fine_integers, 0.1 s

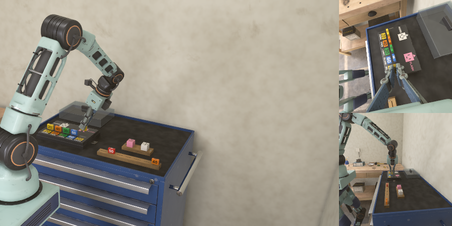R 507 51 1050, 0 46 -89, 100 0 0, 7. Base. Camera -683 -659 1700, 89 25 -39, 31 -95 9
50700,5059,104983,-19604,-19561,-4725,747,0,0,0

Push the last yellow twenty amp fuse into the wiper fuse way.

50826,5525,103639,-19620,-19548,-4801,0,1,-1,0
